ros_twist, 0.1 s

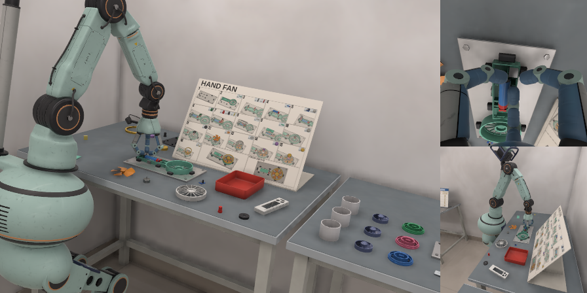R 326 -74 28, 0 4 -100, 92 -39 -2, 19, tips 0 -18 133, 15 9 133, -14 8 132. Base. Camera -1092 -1137 646, 84 44 -30, 49 -87 9

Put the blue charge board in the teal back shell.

twist: {linear: {x: -0.001, y: 0.000, z: 0.054}, angular: {x: 0.00, y: 0.00, z: 0.00}}
gripper: {position: 0.019}
thumb: {thumb_x: 0.000, thumb_y: 0.000, thumb_z: 0.000}
index: {index_x: 0.000, index_y: 0.000, index_z: 0.000}
middle: {middle_x: 0.000, middle_y: 0.000, middle_z: 0.000}
cmd_vel: {linear: {x: 0.000, y: 0.000}, angular: {z: 0.00}}
